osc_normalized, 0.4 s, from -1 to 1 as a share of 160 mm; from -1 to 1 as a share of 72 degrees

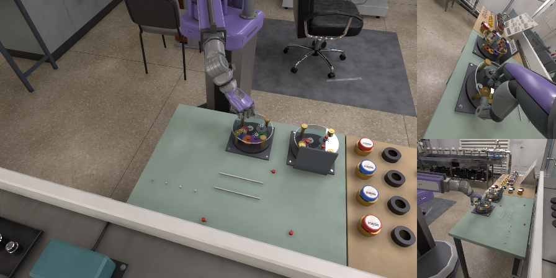R 427 403 79, 0 0 -100, 3 100 0, 13, tips 17 25 104, 17 70 106, 6 36 86, -9 31 78, -18 32 69. Base. Camera 1114 718 852, -52 -37 -77, -54 84 -4

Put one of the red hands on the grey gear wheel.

[0.168, 0.253, 0.321, -0.002, 0.000, -0.166, 0.72, 0.000, 0.000, 0.000, 0.000, 0.000, 0.000, 0.003, 0.002, 0.006, 0.000, 0.000, 0.000, 0.000, 0.000, 0.000, 0.000, 0.000, 0.000]
